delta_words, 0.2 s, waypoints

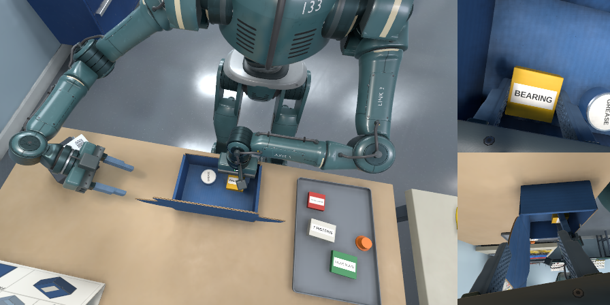R -272 584 186, 75 64 -13, 6 13 99, 60. L 27 728 228, -3 98 -20, -99 1 17, 55. Base. Camera 757, 1 91 41, 100 -1 0

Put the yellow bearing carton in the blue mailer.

R right 0 L down 5 tipaway 0 close 6
